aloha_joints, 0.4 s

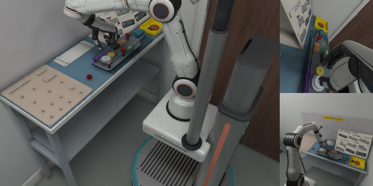R joints -12 15 92 -69 116 89, 554 -23 103, 0 0 -100, -37 -93 0, 35, tips 21 39 177, 34 95 178, 8 95 178, -14 57 93, -30 55 85. Torso joints 384. Base. Camera -232 810 872, 40 -59 -70, -83 -56 0
[-0.205, 0.265, 1.610, -1.203, 2.020, 1.551, 0.26, 0.021, 0.039, 0.177, 0.034, 0.095, 0.178, 0.008, 0.095, 0.178, -0.014, 0.057, 0.093, -0.030, 0.055, 0.085, 0.384, 0.000, 0.000, 0.000]

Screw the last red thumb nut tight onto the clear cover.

[-0.395, 0.250, 1.629, -1.190, 1.993, 1.540, 0.26, 0.021, 0.039, 0.177, 0.034, 0.095, 0.178, 0.008, 0.096, 0.177, -0.014, 0.057, 0.093, -0.030, 0.056, 0.084, 0.384, 0.000, 0.000, 0.000]
